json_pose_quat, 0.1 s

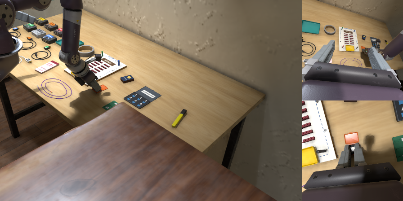R 418 -348 20, 39 -31 -87, -62 -78 0, 15. L 443 -70 301, 52 -69 -50, -70 -68 22, 94. Camera -662 -729 824, 79 9 -61, 16 -99 5
{"right": {"position": [0.418, -0.348, 0.020], "rotation": [0.083, 0.912, -0.320, 0.241], "gripper": 0.015}, "left": {"position": [0.443, -0.070, 0.301], "rotation": [0.278, 0.817, -0.287, 0.416], "gripper": 0.094}}

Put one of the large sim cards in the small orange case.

{"right": {"position": [0.418, -0.348, 0.019], "rotation": [0.084, 0.912, -0.320, 0.241], "gripper": 0.027}, "left": {"position": [0.443, -0.071, 0.301], "rotation": [0.278, 0.816, -0.287, 0.417]}}
